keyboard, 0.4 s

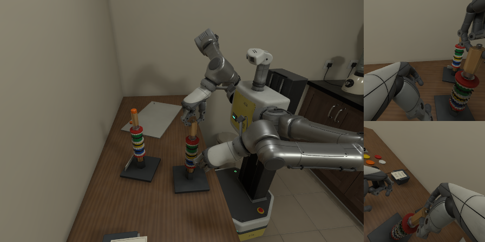R 53 388 613, 0 100 0, -90 0 -43, 10, tips 17 33 122, 18 69 123, 7 49 67, -12 47 60. L 98 479 498, -19 87 46, 92 0 38, 32, tips 14 -17 123, 16 -84 124, 7 -47 80, -11 -43 71. Base. Camera 710, 1 52 85, 100 -2 0

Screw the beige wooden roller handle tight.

R> w1 q6 z2 thumb -1 -13 2 index -2 12 4 L> x1
